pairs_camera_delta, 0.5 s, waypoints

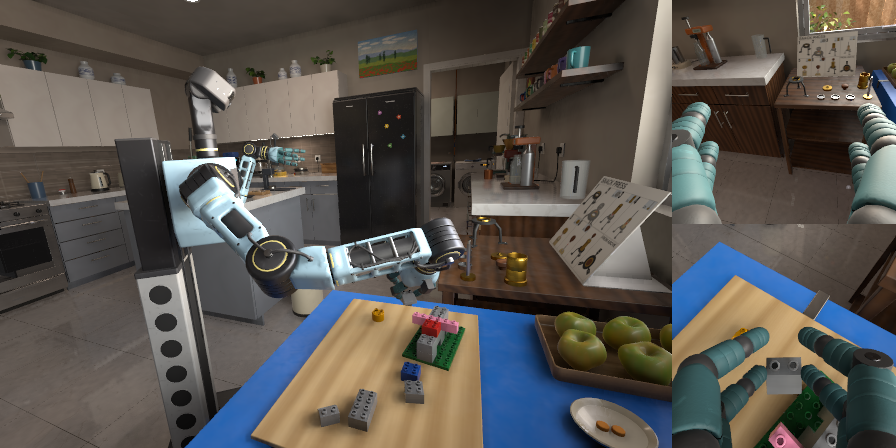R 170 151 752, -9 54 84, 98 -10 18, 22, tips 19 -19 131, 19 19 131, -19 22 132, -19 -22 132. L -167 -297 1391, 98 16 -10, -15 36 -92, 112, tips 19 66 131, 19 -66 131, -19 -66 131, -19 66 131. Base. Camera 439, -6 -97 -23

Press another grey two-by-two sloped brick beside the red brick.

R: position x=+8 y=-1 z=-70 rotation rx=+1.5 ry=+23.0 rz=+5.4 grip=-20 thumb thumb_x=+0 thumb_y=+2 thumb_z=+0 index index_x=+0 index_y=-1 index_z=-1 middle middle_x=+0 middle_y=-5 middle_z=-1 ring ring_x=+0 ring_y=+6 ring_z=-1 | L: position x=+0 y=+0 z=+0 rotation rx=+0.0 ry=+0.0 rz=+0.0 | base forward=+0 left=+0 turn_left=+0.0
